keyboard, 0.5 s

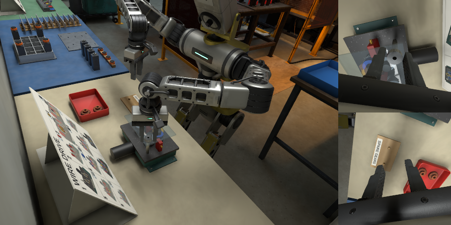R -87 496 859, -1 100 -1, -43 -1 -90, 36. L -14 569 570, 0 100 0, -99 0 -13, 32. Base. Camera 1517, 6 62 78, 100 -10 0

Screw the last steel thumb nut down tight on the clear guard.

L> r1 q2 x32
